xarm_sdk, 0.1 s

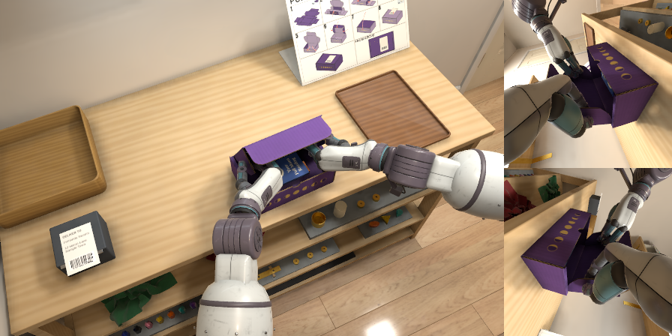R 737 -21 929, 94 -5 -34, 8 99 6, 0, tips 23 51 151, 29 68 153, 6 70 153. L 733 180 937, 94 7 -34, -10 99 -5, 0, tips 21 -50 150, 26 -67 153, 6 -68 153. Base. Camera 187 352 1808, 51 -17 -84, -39 -92 -5
right.set_servo_cartesian([736.9, -20.9, 929.4, 169.4, 69.6, 165.5])
right.set_gripper_position(0)
right.move_thumb(22.7, 50.8, 150.8)
right.move_index(28.6, 67.9, 153.1)
right.move_middle(6.5, 69.6, 152.9)
left.set_servo_cartesian([733.0, 180.5, 937.1, -171.0, 69.7, -166.0])
left.set_gripper_position(0)
left.move_thumb(21.4, -50.2, 149.8)
left.move_index(25.9, -67.3, 153.0)
left.move_middle(6.4, -68.4, 152.8)
base.move(0.0, 0.0, 0.0)

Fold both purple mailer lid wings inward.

right.set_servo_cartesian([730.6, -20.7, 916.2, 163.2, 75.5, 159.2])
right.move_thumb(23.9, 73.4, 141.0)
right.move_index(28.7, 49.6, 145.0)
right.move_middle(6.6, 65.6, 151.3)
left.set_servo_cartesian([728.0, 180.2, 922.9, -167.3, 75.6, -162.9])
left.move_thumb(25.4, -71.5, 140.6)
left.move_index(28.5, -49.0, 144.5)
left.move_middle(6.6, -66.6, 151.8)
base.move(-0.1, 0.1, 0.0)
